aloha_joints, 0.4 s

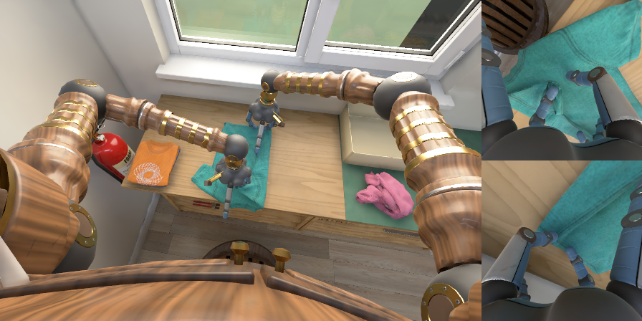R joints 13 77 -114 68 88 -59 -32, 740 16 866, 0 8 -100, 1 100 8, 30, tips 0 -25 179, 145 0 159, 0 25 179, -146 0 157. L joints 38 70 -124 121 54 -78 4, 437 99 869, 0 7 -100, 1 100 7, 30, tips 0 25 179, 146 0 157, 0 -25 179, -146 0 158. Torso joints 485. Base. Camera 103 11 1710, 46 7 -88, 15 -99 0
[0.667, 1.230, -2.166, 2.116, 0.948, -1.360, 0.064, 0.15, 0.000, 0.025, 0.179, 0.146, 0.000, 0.157, 0.000, -0.025, 0.179, -0.146, 0.000, 0.158, 0.220, 1.337, -1.991, 1.180, 1.539, -1.029, -0.557, 0.15, 0.000, -0.025, 0.179, 0.145, 0.000, 0.159, 0.000, 0.025, 0.179, -0.146, 0.000, 0.157, 0.485, 0.000, 0.000, 0.000]

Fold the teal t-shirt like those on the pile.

[0.673, 1.234, -2.162, 2.124, 0.951, -1.360, 0.063, 0.16, 0.000, 0.026, 0.179, 0.146, 0.000, 0.158, 0.000, -0.026, 0.179, -0.146, 0.000, 0.157, 0.213, 1.340, -1.990, 1.176, 1.538, -1.039, -0.553, 0.15, 0.000, -0.025, 0.179, 0.146, 0.000, 0.158, 0.000, 0.025, 0.179, -0.146, 0.000, 0.157, 0.485, 0.000, 0.000, 0.000]
